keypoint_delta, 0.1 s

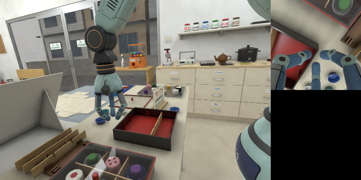R -94 213 443, 2 100 -1, -92 2 39, 20, tips 0 -18 147, 15 9 146, -16 9 146. Base. Camera 320, -2 27 96, 100 7 0

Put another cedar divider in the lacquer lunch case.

R451501482503500499495500503t500500499i500500500m500500500 B500500500
